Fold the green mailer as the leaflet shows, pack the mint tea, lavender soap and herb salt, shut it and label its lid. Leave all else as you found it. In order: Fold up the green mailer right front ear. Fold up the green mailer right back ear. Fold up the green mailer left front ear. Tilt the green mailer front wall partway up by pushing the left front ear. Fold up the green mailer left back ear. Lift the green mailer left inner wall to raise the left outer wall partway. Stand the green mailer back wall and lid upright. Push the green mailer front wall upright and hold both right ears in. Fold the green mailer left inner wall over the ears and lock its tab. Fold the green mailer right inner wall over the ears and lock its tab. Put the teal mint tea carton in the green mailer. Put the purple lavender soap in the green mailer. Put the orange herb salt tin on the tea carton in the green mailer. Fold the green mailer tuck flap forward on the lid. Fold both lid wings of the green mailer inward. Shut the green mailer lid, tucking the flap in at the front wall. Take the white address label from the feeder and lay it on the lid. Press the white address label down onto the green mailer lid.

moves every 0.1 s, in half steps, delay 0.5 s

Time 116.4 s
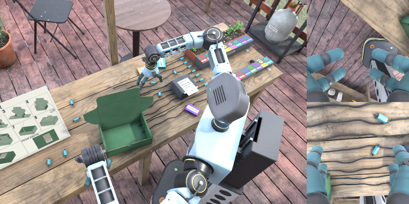C555 R511762464500600500588500548112t519434631i519566631m481566631r481434631e585694481 L460754327500600499536501593039t518527612i519472612m481472612r481527612e499703261

R523514575500514500500e534528512
R532520603500518500500t500510500i500488500m500489500r500511500e542538514
R533524614500520500500t500510499i500489499m500490499r500510499e538536512
R534522615500520500500t500505500i500495500m500491500r500509500e533526508
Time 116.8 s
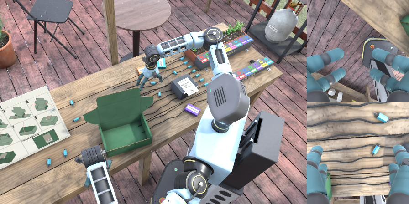C555 R511762464500600500588500548112t519434631i519566631m481566631r481434631e585694481 L460754327500600499536501593039t518527612i519472612m481472612r481527612e499703261

R534522615502522499500t500504500i500495500m500497500r500504500e527520505
R534522615503520501500i500498500e517516504
R534524615503520501500t500505500i500491500m500493500r500507500
R534522615503520501500t500502500i500498500m500497500r500502500
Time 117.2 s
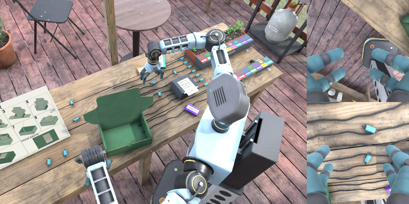C555 R515765477500600499591500541090t519446632i519553631m481554632r481446632e590698482 L460754327500600499536501593039t518527612i519472612m481472612r481527612e499703261

R534522615503520501500t500505500i500490500m500491500r500509500
R533522614503520501500t500500499i500502500m500501500r500499500
R533522614502520499500t500499500i500503500
R532522615502522499500t500498500
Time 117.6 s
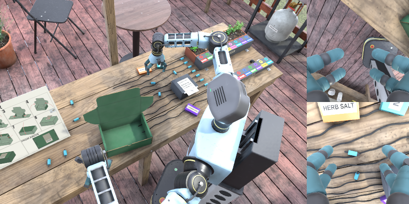C555 R520768494500600499595500531080t519451632i519548631m481549632r481452631e595702483 L460754327500600499536501593039t518527612i519472612m481472612r481527612e499703261

R530520609503520501500
R522514576503514501500
hold
hold
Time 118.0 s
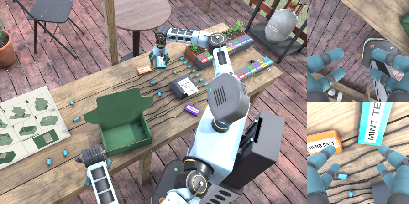C555 R526773517500600499598500518070t519455631i519542631m481543632r481457632e595704484 L460754327500600499536501593039t518527612i519472612m481472612r481527612e499703261

hold
hold
hold
hold
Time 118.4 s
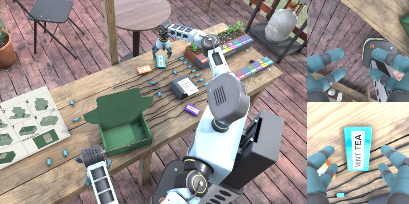C555 R531777534500600499600500507076t519454631i519546631m481546632r481454632e588707483 L460754327500600499536501593039t518527612i519472612m481472612r481527612e499703261

hold
R501496497
hold
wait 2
R501524487t500504500i500495500m500496500r500504500
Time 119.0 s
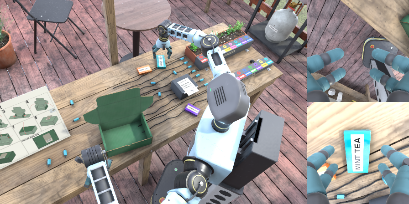C555 R531777534500600500600500507076t519454631i519546631m481546632r481454631e587708483 L460754327500600499536501593039t518527612i519472612m481472612r481527612e499703261

R503548479
R503562479t500504500i500495500
R501554487t500504500i500495500m500496500r500504500
R500536493t500505500i500495500m500496500r500504500
Ri500495500r500504500
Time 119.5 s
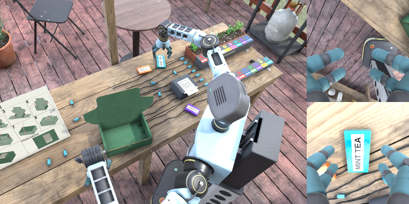C555 R531776534500600500600500507076t519454631i519546631m481546632r481454631e587707483 L460754327500600499536501593039t518527612i519472612m481472612r481527612e499703261

Rt500505500i500495500m500496500r500504500
Rt500505500i500495500m500496500r500504500
Rt500505500i500495500m500496500r500505500
Rt500505500i500495500m500496500r500505500
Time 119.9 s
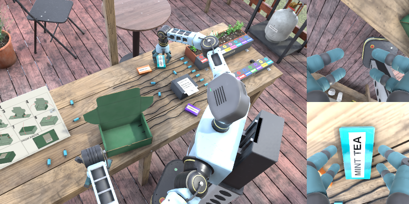C555 R531785532500600500600500507066t519458631i519541631m481542632r481458631e588710484 L460754327500600499536501593039t518527612i519472612m481472612r481527612e499703261

Rt500500499i500500499m500495500r500505500
Rt500499500m500495500r500505500
Rt500502499i500497499m500498499r500502499
Rt500506499i500492499m500493498r500507498
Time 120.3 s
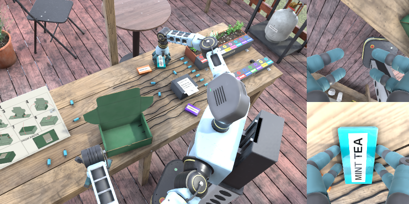C555 R531788531500600500600500507055t519464631i519535631m481538632r481462632e587711484 L460754327500600499536501593039t518527612i519472612m481472612r481527612e499703261

Rt500510499i500487499m500488498r500513498
Rt500510499i500485498m500485497r500515497
hold
hold
Rr500513498
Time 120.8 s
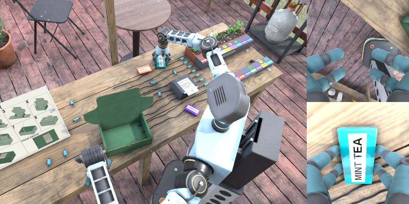C555 R531788531500600500600500507053t519465631i519535631m481535632r481466632e587711484 L460754327500600499536501593039t518527612i519472612m481472612r481527612e499703261

Rm500486498
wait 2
R502484499
R502466496
R500428493
R497402480500502500500
R485408446500508500500
R471434409500512500500
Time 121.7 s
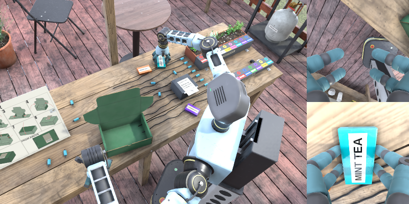C555 R531788531500600500600500507049t519468631i519533631m481533631r481468631e587711484 L460754327500600499536501593039t518527612i519472612m481472612r481527612e499703261

R462464382500516500500
R459480370500518500500
R458490366497518499500e499488498
R458492366497518499500e485486498
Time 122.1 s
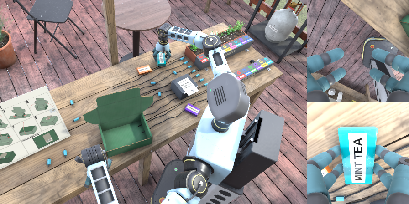C555 R531778530500600500600500507049t519468631i519533631m481533631r481468631e590708484 L460754327500600499536501593039t518527612i519472612m481472612r481527612e499703261

R458494366497518499500e479484497
R457492364498520501500e466480495
R457494364498520501500e456484494
R457492364497520499500e447480491
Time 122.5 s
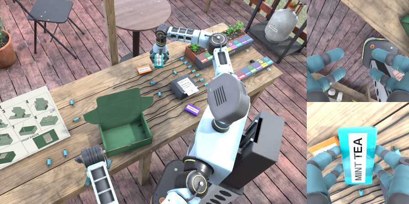C555 R525769513500600501600500498049t519468631i519533631m481533631r481468631e596705484 L460754327500600499536501593039t518527612i519472612m481472612r481527612e499703261

R457494364497518499500e438478487
R460494372497518499500
R473496408
R488498451
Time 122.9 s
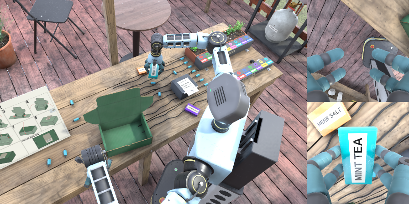C555 R517768490500600501599500487049t519468631i519533631m481533631r481468631e593702483 L460754327500600499536501593039t518527612i519472612m481472612r481527612e499703261

R498500482498502501500
hold
R502500499498500501500
B500501499
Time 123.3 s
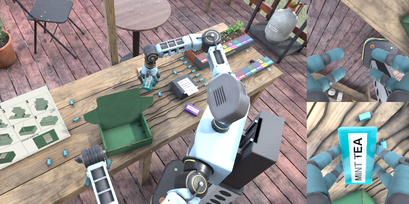C555 R509767467500600501597500476049t519468631i519533631m481533631r481468631e584698481 L460754327500600499536501593039t518527612i519472612m481472612r481527612e499703261

B500506492
B499516479
B498527464
B498537451
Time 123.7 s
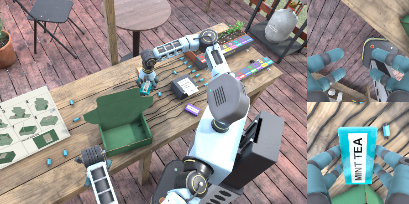C555 R508767461500600501596500473049t519468631i519533631m481533631r481468631e581697481 L460754327500600499536501593039t518527612i519472612m481472612r481527612e499703261

B499544441
B500550434
B500554429
B499555427
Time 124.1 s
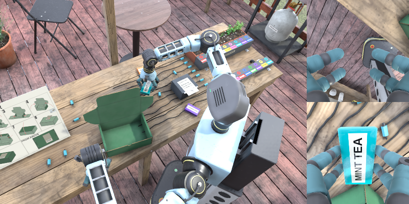C555 R510767461500600500596500470049t519468631i519533631m481533631r481468631e583697478 L459754328500600499539501592039t518527612i519472612m481472612r481527612e495703261

B499552429
B499548435
B499542444
B499534455
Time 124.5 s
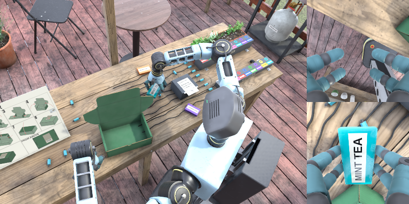C555 R521766456500600500589500455049t519468631i519533631m481533631r481468631e596697460 L448754333499600499554501584039t518527612i519472612m481472612r481527612e473703261

B499524468
B499513483
hold
hold
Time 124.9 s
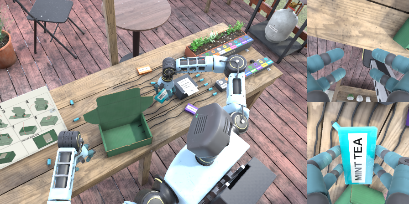C555 R534766447500600500578500437049t519468631i519533631m481533631r481468631e609697436 L436754343499600499570501571039t518527612i519472612m481472612r481527612e445703267

hold
hold
hold
hold
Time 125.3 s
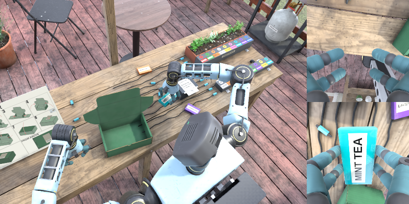C555 R539767442500600500571500429049t519468631i519533631m481533631r481468631e612698423 L431755348500600499577501564039t518527612i519472612m481472612r481527612e433703272

hold
hold
R507484458500506500500
R511470415500510500500
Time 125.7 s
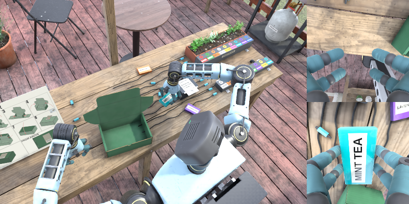C555 R539767442500600500571500429049t519468631i519533631m481533631r481468631e612697423 L432754349499600499577501564039t518527612i519472612m481472612r481527612e433703272

R505458384500516500500
R495460376500518500500
R474466379499518498500
R452474386497518499500e439462505
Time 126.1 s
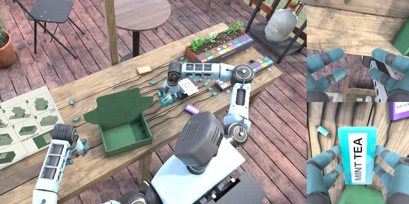C555 R539767442500600500571500429049t519468631i519533631m481533631r481468631e612697423 L432754348499600499577501564039t518527612i519472612m481472612r481527612e433703272

R430482395497518499500e412458506
R417488401498518501500e393460503
R407492407498518501500
R403494410498518501500
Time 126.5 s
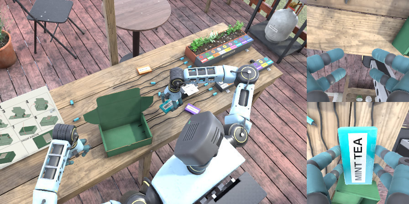C555 R539761426500600501565501424049t519468631i519533631m481533631r481468631e616695421 L432754348499600499577501564039t518527612i519472612m481472612r481527612e433703272

R396498417498518501500
R391502424498518501500
R385506437498516501500
R381512449499514503500
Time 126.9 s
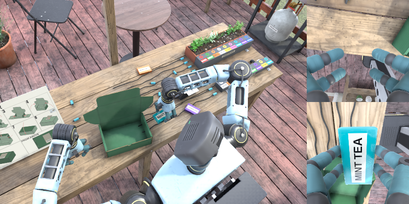C555 R529757407500600501556501417049t519468631i519533631m481533631r481468631e603688422 L432754348499600499577501564039t518527612i519472612m481472612r481527612e433703272

R377516462499512503500
R375520470499512503500
R374520475499512503500
R382520477500512504500
